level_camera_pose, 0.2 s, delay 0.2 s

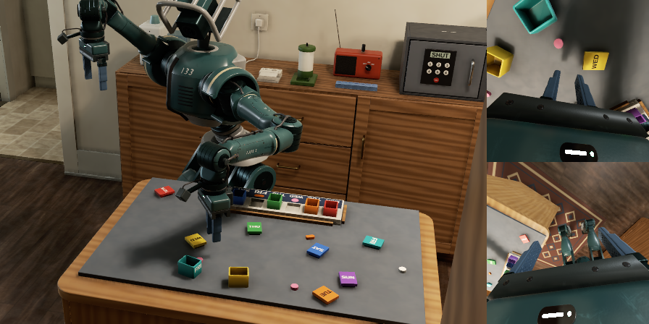R -425 609 1842, 0 100 0, -54 0 84, 110. L -51 837 1363, 1 100 1, -36 -1 93, 30. Base. Camera 905, 1 43 90, 100 -3 0
R394652710500600500446500584110 L487709591501600501464499593030 B500500500

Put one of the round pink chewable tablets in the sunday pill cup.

L480715580501600500454500589030
